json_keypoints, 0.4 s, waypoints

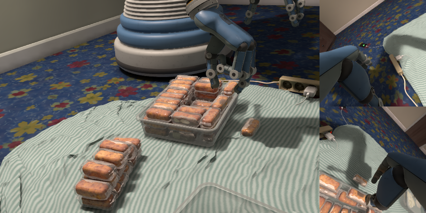R 481 -575 161, -8 -14 -99, 100 -6 -7, 27, tips 27 36 197, 28 109 198, 11 70 118, -19 64 105. L 498 -96 241, 0 0 -100, -100 0 0, 154, tips 26 17 196, 37 -167 198, 7 -168 200, -22 -169 194. Camera 761 -1419 546, -47 76 -45, 87 48 -9
{"right": {"points": [490.5, -558.9, 279.7, 457.4, -574.1, 163.0, 504.1, -576.9, 159.5], "thumb": [26.9, 36.5, 196.9], "index": [27.9, 108.8, 198.4], "middle": [10.9, 69.8, 117.6], "ring": [-18.6, 64.5, 104.9]}, "left": {"points": [498.4, -96.2, 360.6, 411.4, -96.0, 240.8, 585.0, -96.0, 240.4], "thumb": [26.4, 17.3, 196.4], "index": [37.1, -167.1, 198.5], "middle": [7.1, -167.7, 199.6], "ring": [-22.1, -168.5, 193.7]}}

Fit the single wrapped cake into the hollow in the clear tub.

{"right": {"points": [558.9, -541.2, 246.4, 523.5, -559.3, 130.3, 575.0, -562.8, 126.7], "thumb": [26.1, 35.3, 197.4], "index": [26.5, 115.2, 199.3], "middle": [10.9, 69.8, 120.0], "ring": [-18.6, 64.3, 106.2]}, "left": {"points": [498.2, -96.0, 360.6, 411.3, -96.0, 240.7, 584.9, -95.9, 240.5]}}
